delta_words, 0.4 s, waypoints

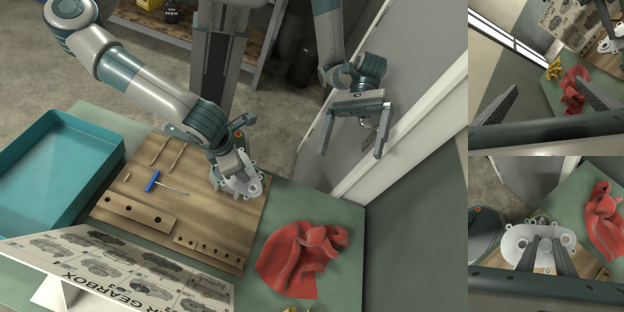R 139 630 416, 48 86 15, 29 0 -96, 32. L 375 489 413, -28 36 -89, -57 68 46, 128. Base. Camera 757, 14 79 59, 98 -18 0

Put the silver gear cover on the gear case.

R right 6 up 1 away 17 ccw 20 close 31 L right 0 tipaway 0 B500500500
